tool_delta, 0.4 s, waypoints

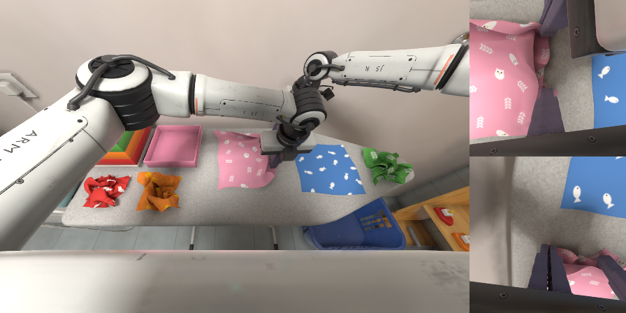R 142 434 397, -26 97 0, 0 0 -100, 3. L 130 445 282, -1 99 16, 100 0 5, 0. Base. Head 0 55. Camera 1345, 0 82 57, 100 0 0

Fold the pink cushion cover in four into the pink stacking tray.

R500500501500500500502 L498502504500497500500 B500500500 E500500
